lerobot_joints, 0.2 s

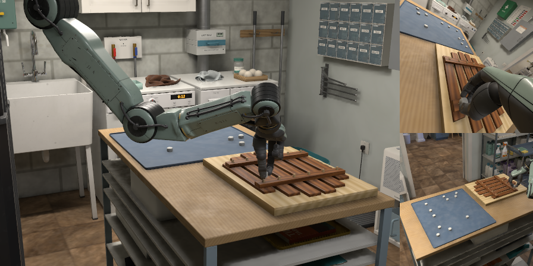R joints 37 37 74 39 -108 -78, 617 -256 83, 0 0 -100, 58 81 0, 12, tips 19 40 149, 30 72 149, 7 71 150, -13 52 67. Torso joints 695. Base. Camera 27 -1492 568, 30 92 -27, 95 -31 0
{"j1.pos": 37.3, "j2.pos": 36.6, "j3.pos": 74.2, "j4.pos": 39.2, "j5.pos": -107.6, "j6.pos": -78.5, "grip.pos": 11, "thumb_x.pos": 19.0, "thumb_y.pos": 40.5, "thumb_z.pos": 148.7, "index_x.pos": 30.4, "index_y.pos": 72.4, "index_z.pos": 149.4, "middle_x.pos": 7.4, "middle_y.pos": 71.1, "middle_z.pos": 149.6, "ring_x.pos": -13.4, "ring_y.pos": 52.2, "ring_z.pos": 67.2, "t1.pos": 695.2, "forward.pos": 0.0, "left.pos": 0.0, "turn_left.pos": 0.0}

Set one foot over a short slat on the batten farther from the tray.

{"j1.pos": 37.3, "j2.pos": 36.5, "j3.pos": 73.8, "j4.pos": 39.0, "j5.pos": -107.2, "j6.pos": -78.8, "grip.pos": 0, "thumb_x.pos": 20.4, "thumb_y.pos": 57.3, "thumb_z.pos": 143.5, "index_x.pos": 29.1, "index_y.pos": 65.2, "index_z.pos": 147.0, "middle_x.pos": 7.2, "middle_y.pos": 63.9, "middle_z.pos": 146.1, "ring_x.pos": -13.4, "ring_y.pos": 52.3, "ring_z.pos": 67.2, "t1.pos": 695.2, "forward.pos": 0.0, "left.pos": 0.0, "turn_left.pos": 0.0}
